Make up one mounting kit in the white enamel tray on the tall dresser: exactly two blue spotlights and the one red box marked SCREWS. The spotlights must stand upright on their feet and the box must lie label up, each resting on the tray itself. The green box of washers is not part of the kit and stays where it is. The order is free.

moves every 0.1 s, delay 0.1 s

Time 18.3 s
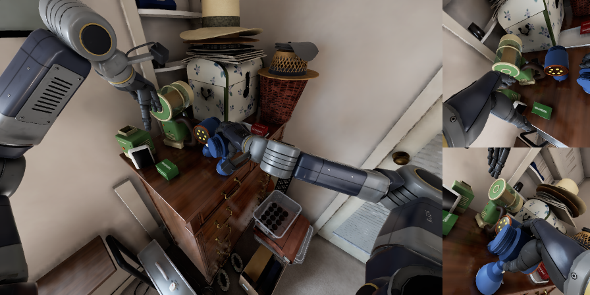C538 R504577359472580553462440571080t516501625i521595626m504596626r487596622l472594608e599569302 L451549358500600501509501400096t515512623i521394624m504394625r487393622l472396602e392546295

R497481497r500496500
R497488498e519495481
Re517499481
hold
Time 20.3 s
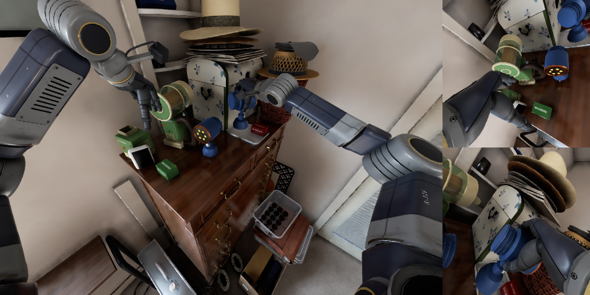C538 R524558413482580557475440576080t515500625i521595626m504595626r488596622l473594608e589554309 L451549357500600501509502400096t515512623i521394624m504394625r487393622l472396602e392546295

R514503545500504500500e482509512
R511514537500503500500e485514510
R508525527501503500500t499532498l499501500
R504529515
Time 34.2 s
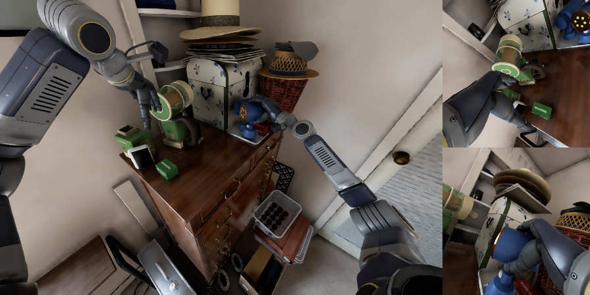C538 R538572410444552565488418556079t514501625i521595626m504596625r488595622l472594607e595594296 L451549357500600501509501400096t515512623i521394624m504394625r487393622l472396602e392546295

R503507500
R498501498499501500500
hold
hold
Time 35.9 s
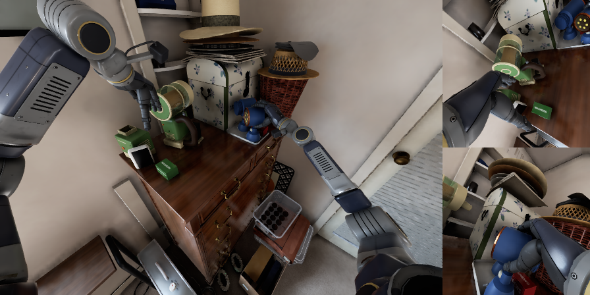C538 R542579412447552566490418557080t515501625i521595626m504596625r487595622l472594607e593599295 L451549357500600501509501400096t515512623i521394624m504394625r487393622l472396602e392546295

Rt500498500i500502500m500502500r500502500l500502499
Rt500497500i500502500m500503500r500504500l500504498
Rt500497500i500504499m500504500r500505500l500505498
Rt500491499i500506499m500507500r500507500l500510495
Ri500506499r500507500l500508496
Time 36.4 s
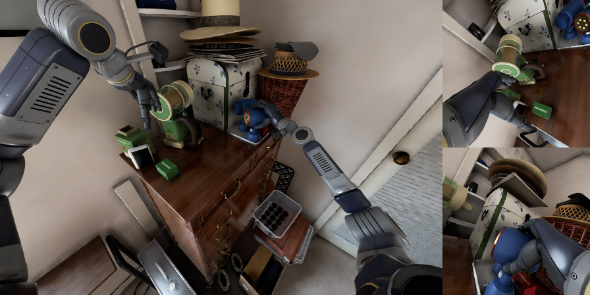C538 R542579412447552567490418557087t515497625i521598626m504599625r487599622l473595607e593599295 L451549357500600502509502400096t515512623i521394624m504394625r487393622l472396602e392546295

Rl499507496
Rl499502499
Ri500501500
Ri500502499
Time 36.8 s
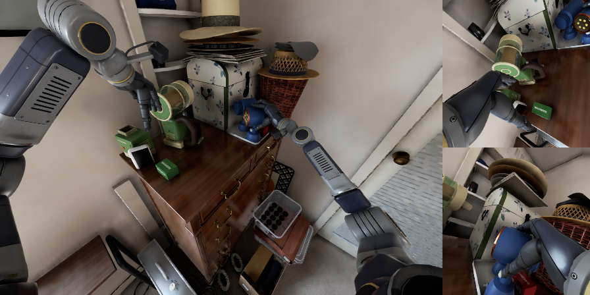C538 R542579412447552567490418557096t515489623i521602625m504605625r487606622l472603603e593599295 L451549357500600501509501400096t515512623i521394624m504394625r487393622l472396602e392546295

hold
hold
Ri500501500
hold
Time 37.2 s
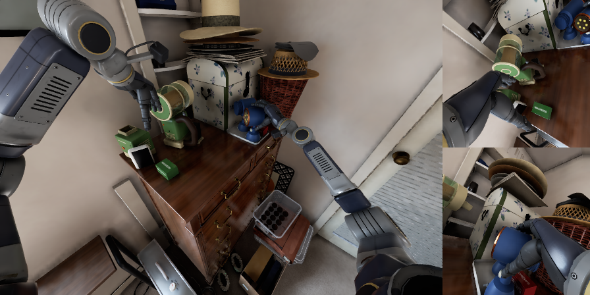C538 R542579412447552567490418557096t514489623i521605624m504605625r487606622l472604602e593599295 L451549357500600501509501400096t515512623i521394624m504394625r487393622l472396602e392546295

hold
hold
R501494491t501499500i500501500m500502500r500501500
R505488483
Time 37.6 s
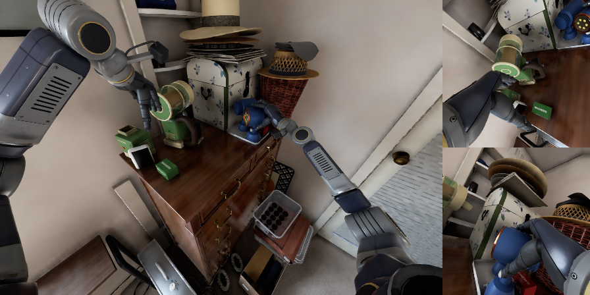C538 R542579412447552566490418557096t515489623i521605624m504605625r487606622l472604602e593599295 L451549357500600501509501400096t515512623i521394624m504394625r487393622l472396602e393546295

R508482474e518499480
R509479466e521498475
R509479460e520502470
R507482456e517506466
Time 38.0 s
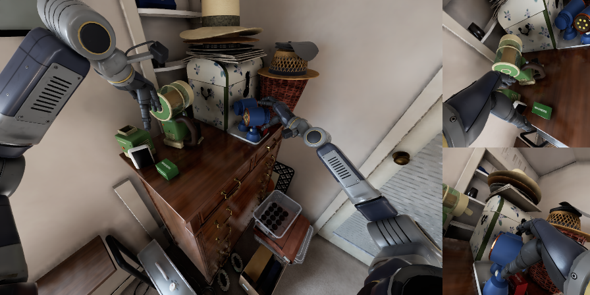C538 R547572400447552567490418556096t515488623i521604625m504607625r487607622l472604602e601596288 L451549357500600501509501400096t515512623i521394624m504394625r487393622l472396602e392546295

R504485455e514508465
R502487457e511510465
R500490466e506511472
R498494477e502510480
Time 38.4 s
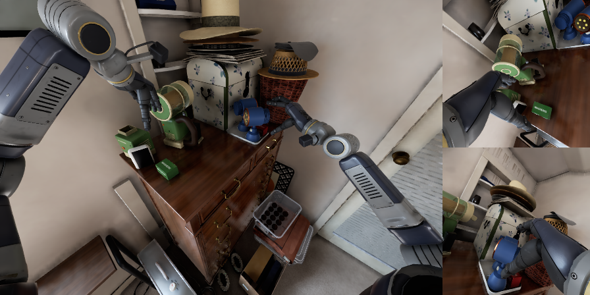C538 R551565382447552567490418556096t515488623i521604625m504607625r487607622l472604602e609595275 L451549358500600501509501400096t515512623i521394624m504394625r487393622l472396602e392546295

R496497489
R495499496
hold
hold
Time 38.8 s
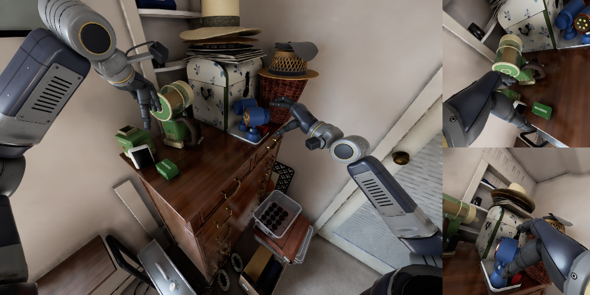C538 R551564378447552567490418557096t515488623i521604625m504607625r487607622l472604602e610595270 L451549358500600501509501400096t515512623i521394624m504394625r487393622l472396602e392546295

hold
hold
hold
hold
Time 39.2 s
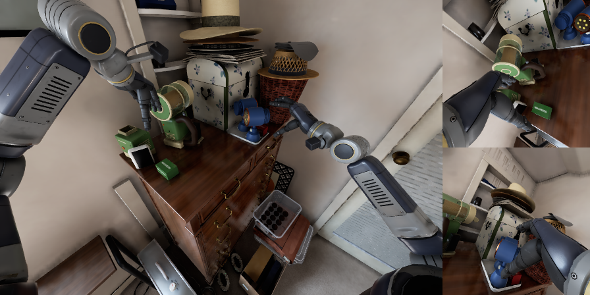C538 R551564378447552567490418556096t515488623i521604625m504607625r487607622l472604602e610595270 L451549358500600501509501400096t515512623i521394624m504394625r487393622l472396602e392546295

hold
hold
hold
hold
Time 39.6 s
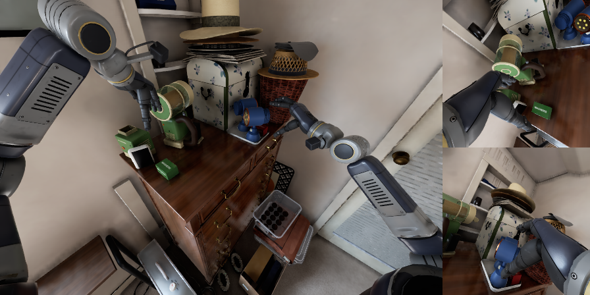C538 R551564378447552567490418557096t515488623i521604625m504607625r487607622l472604602e610595270 L451549358500600502509502400096t515512623i521394624m504394625r487393622l472396602e392546295

done
